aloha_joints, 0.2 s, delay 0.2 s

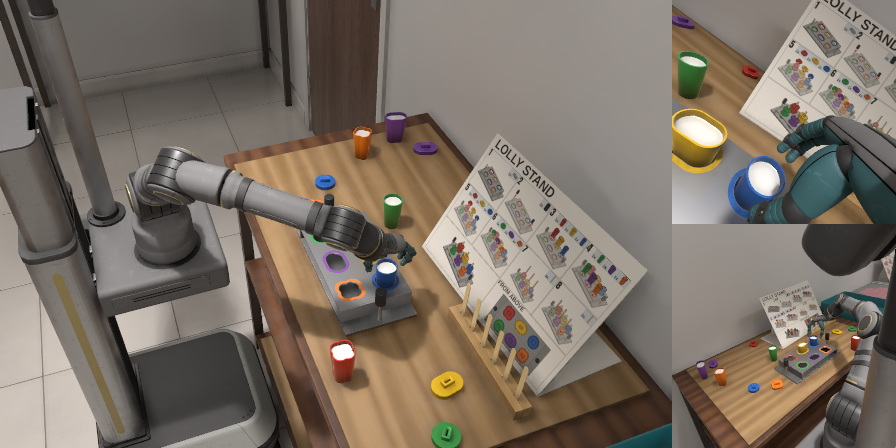R joints 85 44 51 71 5 59 -46, 450 -337 115, 2 24 -97, 100 0 2, 56, tips 12 5 104, 20 74 106, 5 74 106. Torso joints 423. Base. Camera 49 -1163 1046, 25 70 -67, 94 -34 0
[1.487, 0.763, 0.889, 1.241, 0.080, 1.036, -0.801, 0.70, 0.012, 0.005, 0.104, 0.020, 0.074, 0.106, 0.005, 0.074, 0.106, 0.423, 0.000, 0.000, 0.000]

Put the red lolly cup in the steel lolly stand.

[1.615, 0.774, 0.899, 1.122, 0.016, 1.148, -0.913, 0.71, 0.012, 0.004, 0.104, 0.020, 0.074, 0.106, 0.005, 0.074, 0.106, 0.422, 0.000, 0.000, 0.000]
